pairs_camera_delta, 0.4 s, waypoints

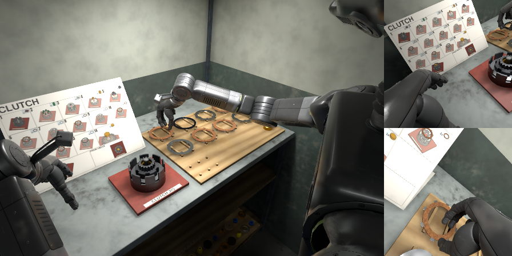R -106 -11 1004, 1 87 49, -66 -36 66, 26, tips 15 26 124, 24 67 125, 6 67 125, -10 40 66, -21 39 60. L -298 147 586, 28 72 64, 52 45 -73, 96, tips 15 12 123, 21 -106 124, 4 -106 125, -13 -107 122, -28 -104 102. Base. Camera 1349, 2 -85 -52

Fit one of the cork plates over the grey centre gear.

R: position x=-1 y=+9 z=+6 rotation rx=+0.1 ry=+0.0 rz=+0.0 thumb thumb_x=+0 thumb_y=+0 thumb_z=+0 index index_x=+0 index_y=+0 index_z=+0 middle middle_x=+0 middle_y=+0 middle_z=+0 ring ring_x=+0 ring_y=+0 ring_z=+0 little little_x=+0 little_y=+0 little_z=+0 | L: position x=+0 y=+9 z=+6 rotation rx=+0.1 ry=+0.0 rz=+0.0 | base forward=+0 left=+0 turn_left=+0.0
